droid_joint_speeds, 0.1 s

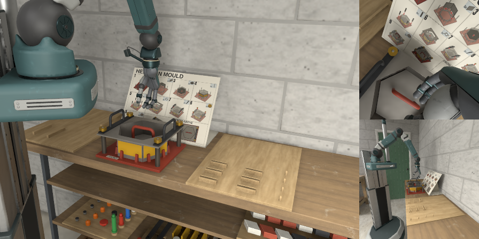R joints -53 43 107 29 8, 304 363 201, -42 -42 -80, 57 57 -60, 34, tips 15 23 124, 22 71 126, 4 72 125. Torso joints 868. Base. Camera 187 -750 553, 21 91 -35, 98 -22 3

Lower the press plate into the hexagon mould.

[0.01, -0.06, 0.02, 0.04, -0.01, 0.65, 0.000, 0.000, 0.000, 0.000, 0.000, 0.000, 0.000, 0.000, 0.000, 0.000, 0.000, 0.000, 0.00]
